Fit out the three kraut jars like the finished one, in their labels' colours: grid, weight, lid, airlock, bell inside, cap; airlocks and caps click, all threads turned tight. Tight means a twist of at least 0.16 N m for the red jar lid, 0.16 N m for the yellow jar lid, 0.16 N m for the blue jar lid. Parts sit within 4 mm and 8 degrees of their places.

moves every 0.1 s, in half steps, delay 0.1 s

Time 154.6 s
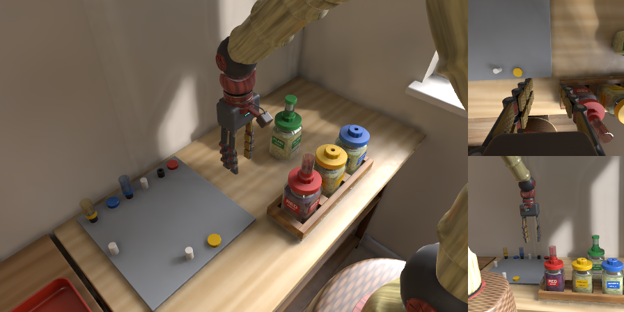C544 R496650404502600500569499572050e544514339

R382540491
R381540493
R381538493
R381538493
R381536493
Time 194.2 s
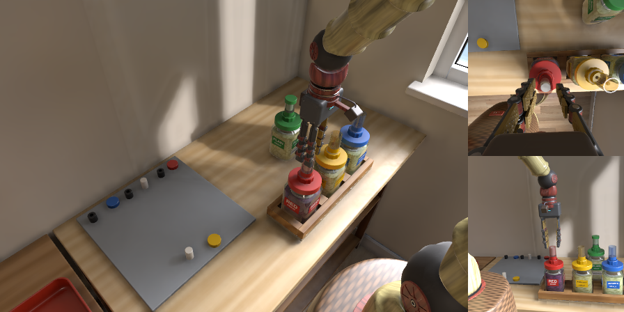C544 R548645407500600500569500573040e567507330

R500478496
R489466491
R470462483
R442482469
R416510458
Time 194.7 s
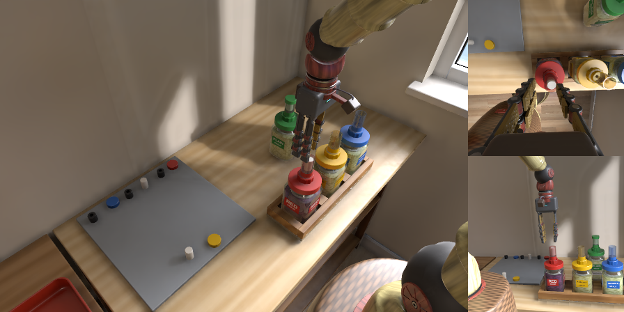C544 R543639405500600501569500572040e567505326

R402536450
R398552448
R400562449
R404566450
R406568451
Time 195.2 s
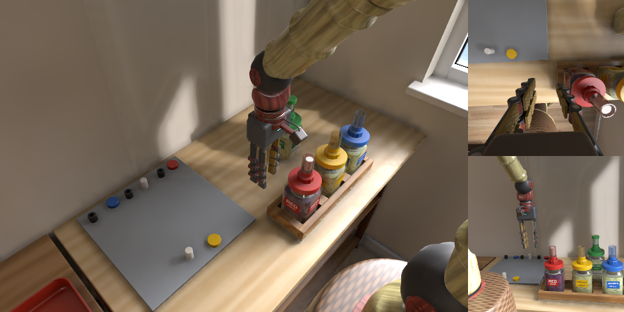C544 R514653391501600501569499572040e555509329

R406570449
R406572451
R407576452
R408576455
R411576454
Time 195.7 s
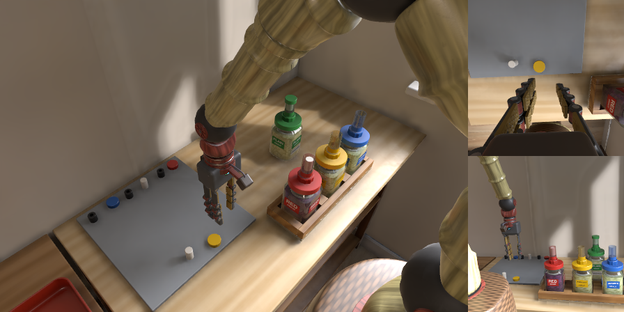C544 R490671379501600500569499572040e539517335

R417572456
R427564462
R448546474
R470528483
R488512493
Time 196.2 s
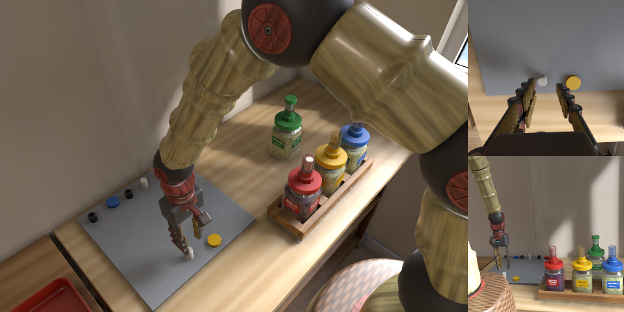C544 R470689369501600500569499572040e518531337

hold
hold
hold
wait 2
R504496502
hold
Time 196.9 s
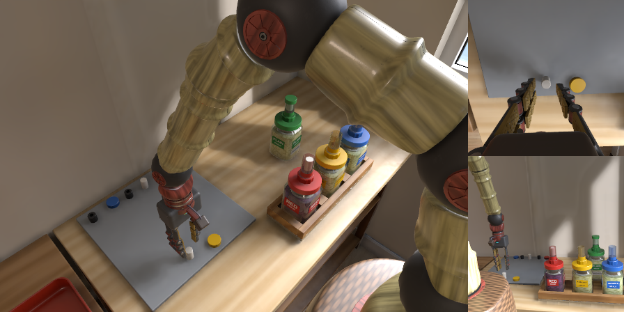C544 R470689369500600500569500573040e518532337

hold
hold
R503512499
R503526499
R503532499
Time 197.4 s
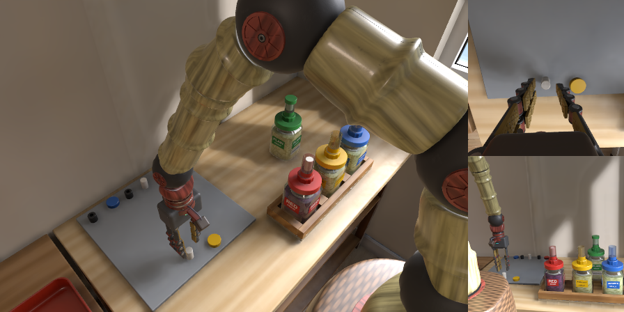C544 R470692369500600500569500573040e516534338

R502524501
R504512500
R504500500
hold
hold
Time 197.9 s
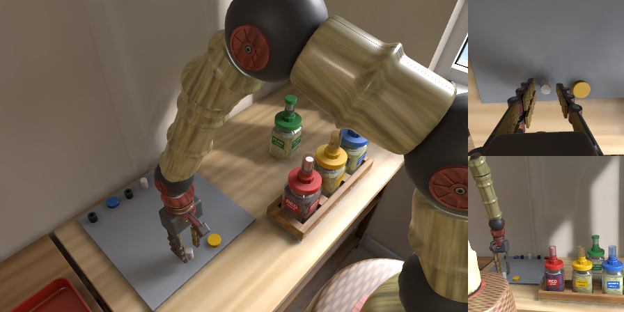C544 R470696369500600500569500573040e515536339

R502498501500500500476
hold
R502496501
hold
hold
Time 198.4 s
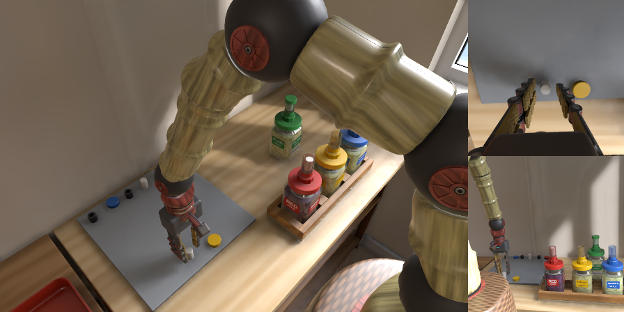C544 R470696369500600500569500573038e515536340

hold
hold
hold
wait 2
R503496499500500500494
R503488499
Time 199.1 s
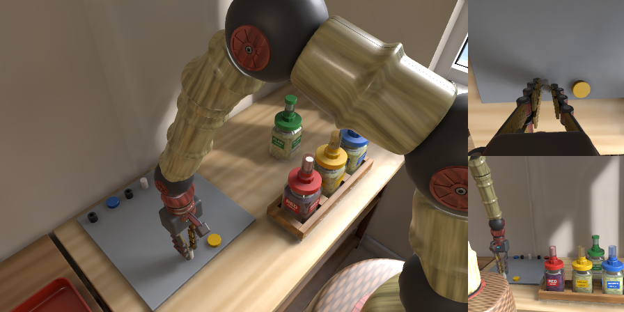C544 R470696369500600500569500573020e515536340

R504474502
R518446510
R536420517
R555402530
R570398540
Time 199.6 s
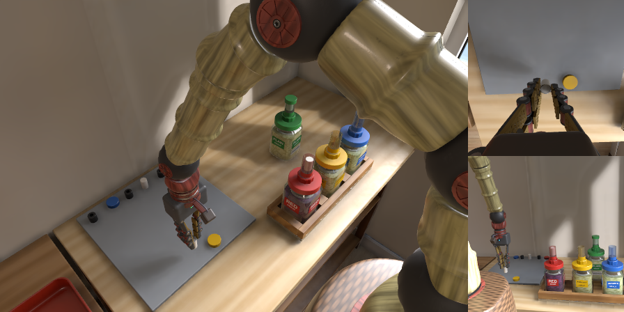C544 R476680373499600501569500573020e526525336

R580402547
R585406551
R587410552
R590414553
R594420555
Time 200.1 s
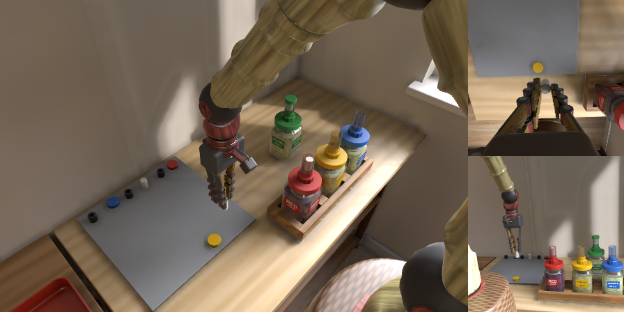C544 R498656387499600500569501573020e548511331

R597422558
R601428560
R602432561501500498500
R604440562
R607446565
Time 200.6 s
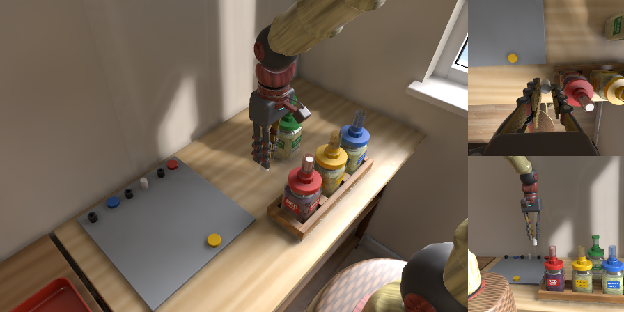C544 R522639401498600500569501573020e560506327

R609454566
R611464567
R614478568
R615494566
R608510563
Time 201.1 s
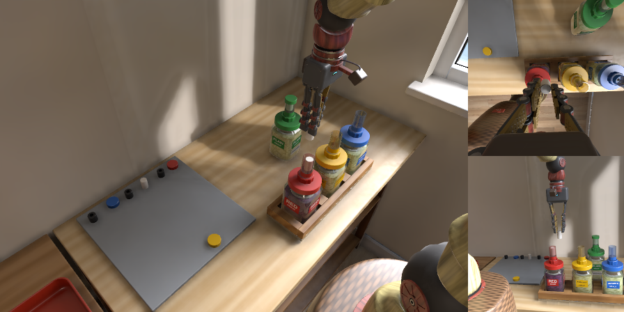C544 R555630421498600500569501573020e569506333

R594522555
R567524537
R541518522
R518508508
R505500498
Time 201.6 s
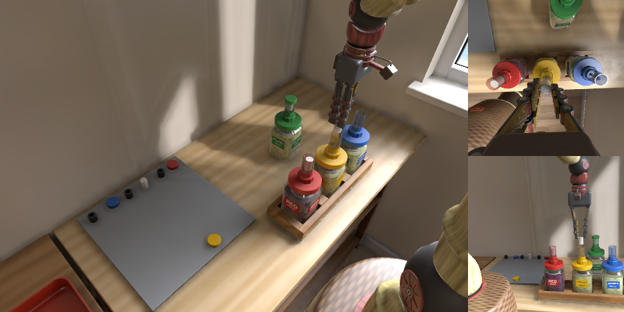C544 R570635431499600500569501572020e573509342

hold
hold
hold
hold
hold
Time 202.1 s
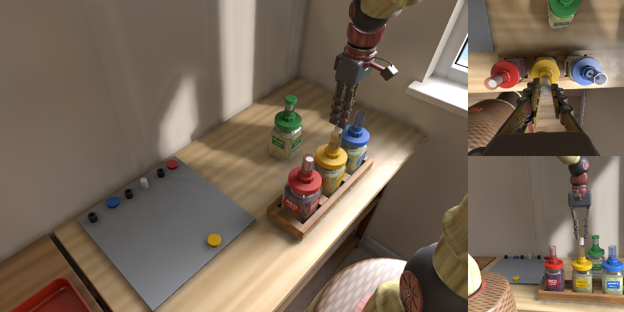C544 R570635431500600500569500572020e573509342

R498496495
hold
hold
hold
hold
R501502498
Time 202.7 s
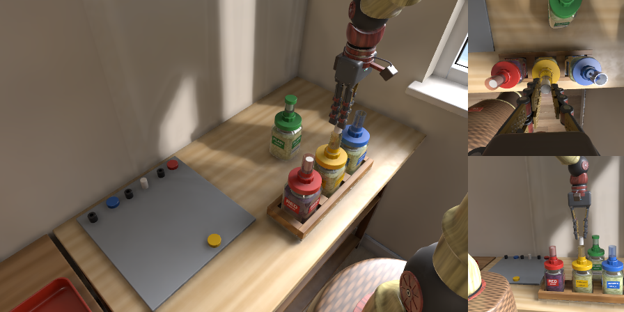C544 R570635431500600500569500572020e573509342

R501510498
R501526498
R499538497
R500536496
R500524496
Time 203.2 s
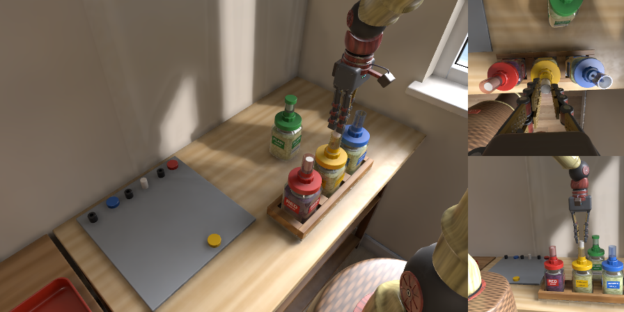C544 R570641431500600500569500572020e573511345

hold
R502498496
hold
hold
R499498497500500500519
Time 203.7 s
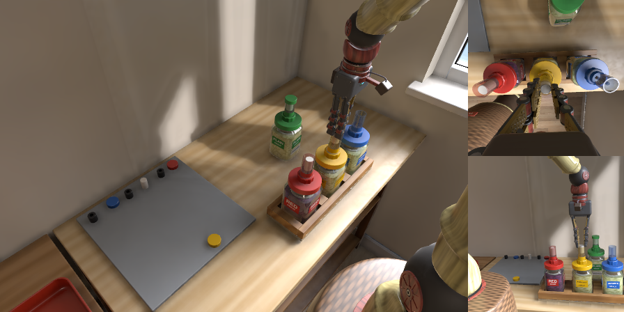C544 R570645431500600500569500572020e573512347

hold
hold
hold
hold
hold
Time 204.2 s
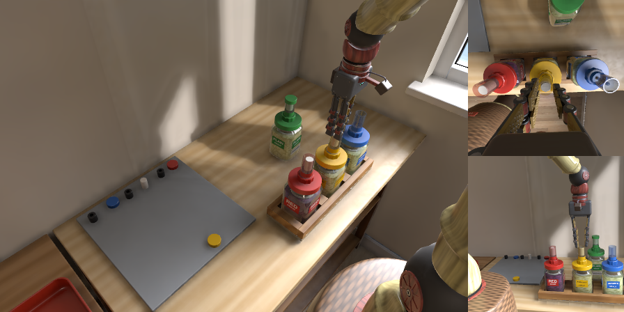C544 R570645431500600500569500573031e573512347

R502494496
R502488496
R497480497
R479472498
R456468496
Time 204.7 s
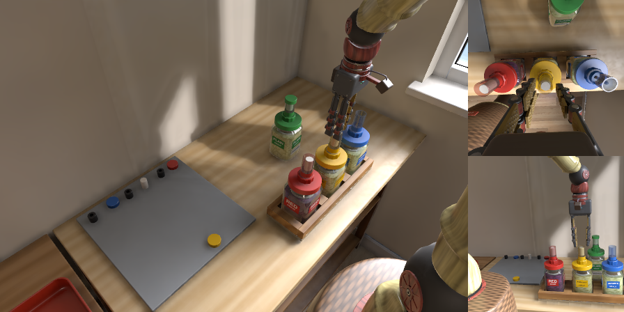C544 R570642431500600500569500572039e573511345

R421486497
R390510497
R376530500
R374538501
R375544497
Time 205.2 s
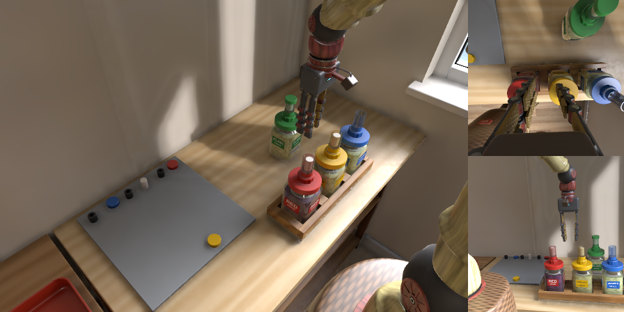C544 R544644431501600500569499572039e561514349

R378546496
R378548496
R377548498
R377548498
R377548498
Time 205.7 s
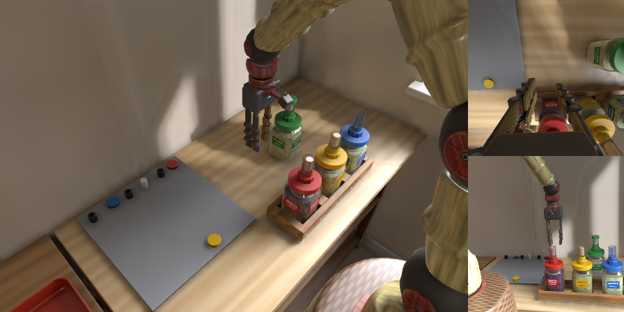C544 R513656431501600500569500572039e548521356

R377548498
R376548500
R376548500
R377548498
R377548498
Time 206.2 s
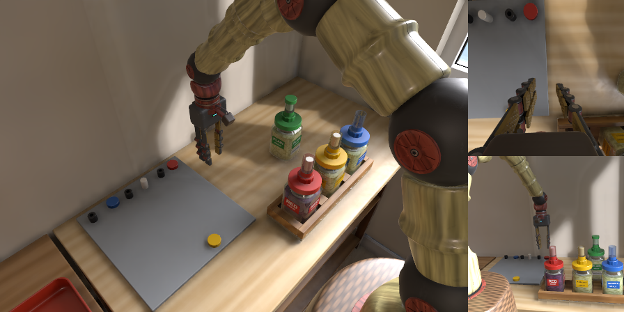C544 R479670431501600500569500572039e528536364

R376546500
R374544499
R376542500
R383538500
R393530500
